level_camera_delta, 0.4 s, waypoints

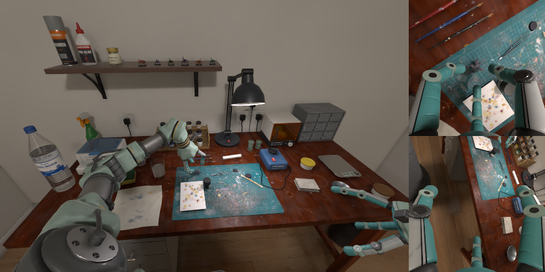R 386 429 261, -59 66 47, 53 -11 84, 142, tips 0 -82 147, 71 41 147, -71 41 147. L -46 552 623, 29 94 19, 95 -30 4, 48, tips 0 32 147, 28 -16 146, -27 -16 147. Camera 1372, 0 53 85, 100 0 0

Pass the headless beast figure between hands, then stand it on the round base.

R500500500500500500500 L506542505500502500499t500499500i500500500m500500500
